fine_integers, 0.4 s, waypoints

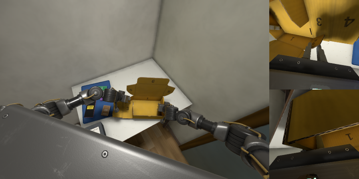R 548 -65 38, 58 19 -79, -19 98 10, 14. L 493 197 97, 48 -31 -82, 13 95 -28, 19. Base. Head 18 56. Camera 117 23 826, 53 17 -83, 30 -95 0
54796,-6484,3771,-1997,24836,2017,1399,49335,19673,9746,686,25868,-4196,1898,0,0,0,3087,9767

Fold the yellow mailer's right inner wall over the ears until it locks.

54773,-6175,3798,-1911,24835,2252,0,49151,20827,9440,466,25959,-4829,27,-4,0,-6,3059,9766
